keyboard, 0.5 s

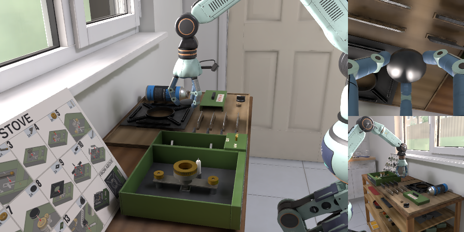R 37 380 1096, 0 100 0, -47 0 -88, 51, tips 0 -33 146, 30 18 146, -29 17 146. Base. Camera 497, -1 37 93, 100 3 0

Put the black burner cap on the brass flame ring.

> a7 s131 x15
